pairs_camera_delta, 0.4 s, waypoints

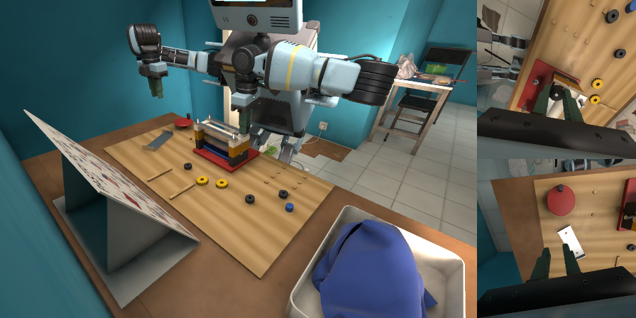R -323 -258 897, -2 83 56, 84 32 -44, 25. L 22 -101 735, -2 83 56, -46 49 -74, 25. Base. Camera 470, 2 -83 -55

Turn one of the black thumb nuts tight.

R: position x=+0 y=+0 z=+0 | L: position x=+0 y=+0 z=+0 rotation rx=-1.0 ry=+41.1 rz=+27.4 grip=-9 | base forward=+0 left=+0 turn_left=+0.0
